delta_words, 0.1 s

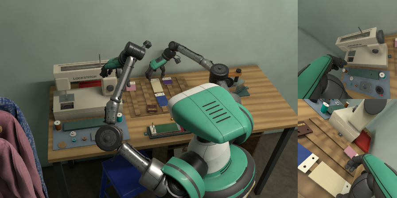R 84 1141 1452, -3 100 1, -95 -2 -31, 63, tips 15 8 125, 23 86 126, 6 86 125, -10 40 66, -21 39 59. L -100 830 1040, 0 100 0, 78 0 -63, 96, tips 15 12 123, 21 -106 124, 4 -106 125, -13 -107 122, -28 -104 102. Base. Camera 1986, 3 67 74, 100 -4 0

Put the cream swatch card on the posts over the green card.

R down 3 away 24 cw 5 close 1t500500500i500500500m500499500r500500500l500500500 L right 0 B500500500
